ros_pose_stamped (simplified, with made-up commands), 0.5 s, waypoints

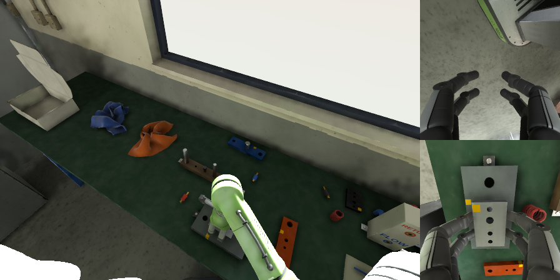R 325 -44 921, -1 -1 -100, 87 -49 -1, 49, tips 19 -32 145, 18 32 146, -18 32 146, -18 -33 146. L -23 365 574, -31 -1 -95, -60 -78 20, 39, tips 18 28 147, 18 -28 146, -18 -28 146, -18 28 147. Base. Head 0 50. Camera 108 1 1647, 64 0 -77, 0 -100 0
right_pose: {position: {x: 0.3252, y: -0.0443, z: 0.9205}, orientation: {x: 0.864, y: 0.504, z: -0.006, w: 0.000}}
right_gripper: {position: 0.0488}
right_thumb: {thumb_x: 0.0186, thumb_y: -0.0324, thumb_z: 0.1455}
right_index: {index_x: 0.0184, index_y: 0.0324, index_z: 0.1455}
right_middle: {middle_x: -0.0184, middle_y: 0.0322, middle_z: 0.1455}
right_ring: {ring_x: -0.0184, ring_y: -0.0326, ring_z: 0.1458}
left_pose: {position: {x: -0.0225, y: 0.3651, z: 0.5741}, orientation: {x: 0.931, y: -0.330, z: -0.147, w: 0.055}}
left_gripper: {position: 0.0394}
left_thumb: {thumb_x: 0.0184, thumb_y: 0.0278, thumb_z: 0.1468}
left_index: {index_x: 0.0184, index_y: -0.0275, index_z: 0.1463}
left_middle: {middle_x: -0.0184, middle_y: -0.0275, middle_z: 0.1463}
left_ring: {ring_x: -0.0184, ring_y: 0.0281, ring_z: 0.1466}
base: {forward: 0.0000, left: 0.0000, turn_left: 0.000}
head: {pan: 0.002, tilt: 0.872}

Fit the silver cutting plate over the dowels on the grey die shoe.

right_pose: {position: {x: 0.3249, y: -0.0446, z: 0.9127}, orientation: {x: 0.864, y: 0.504, z: -0.006, w: 0.000}}
right_gripper: {position: 0.0334}
right_thumb: {thumb_x: 0.0185, thumb_y: 0.0017, thumb_z: 0.1324}
right_index: {index_x: 0.0184, index_y: -0.0156, index_z: 0.1225}
right_middle: {middle_x: -0.0184, middle_y: -0.0158, middle_z: 0.1225}
right_ring: {ring_x: -0.0184, ring_y: 0.0154, ring_z: 0.1228}
left_pose: {position: {x: -0.0226, y: 0.3652, z: 0.5740}, orientation: {x: 0.931, y: -0.330, z: -0.146, w: 0.055}}
left_gripper: {position: 0.0399}
left_thumb: {thumb_x: 0.0184, thumb_y: 0.0280, thumb_z: 0.1469}
left_index: {index_x: 0.0184, index_y: -0.0278, index_z: 0.1467}
left_middle: {middle_x: -0.0184, middle_y: -0.0278, middle_z: 0.1467}
left_ring: {ring_x: -0.0184, ring_y: 0.0282, ring_z: 0.1462}
